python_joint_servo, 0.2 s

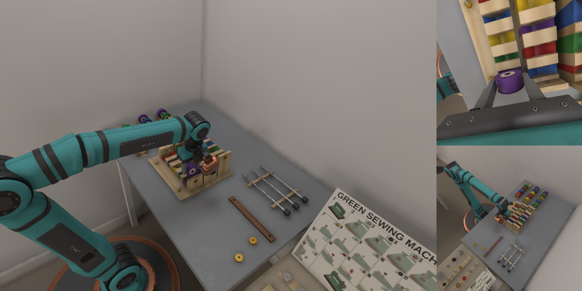R joints -25 -22 121 8 81 91, 382 183 97, -5 13 -99, 92 39 0, 55. Camera 246 -585 811, 24 76 -61, 96 -26 6
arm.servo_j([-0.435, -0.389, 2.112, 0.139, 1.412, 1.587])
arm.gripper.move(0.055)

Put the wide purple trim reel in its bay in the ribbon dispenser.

arm.servo_j([-0.432, -0.386, 2.116, 0.133, 1.407, 1.583])
arm.gripper.move(0.045)
